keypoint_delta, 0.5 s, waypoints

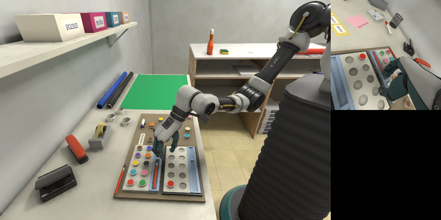R 1 458 445, 0 100 0, -83 0 -55, 31, tips 14 24 124, 24 70 125, 6 70 125, -10 41 62, -22 40 58. Base. Camera 1374, -1 52 85, 100 1 0

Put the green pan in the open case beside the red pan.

R482504670502500482497500516t500500500i500500500m500500500r500500503l501500502 B500500500
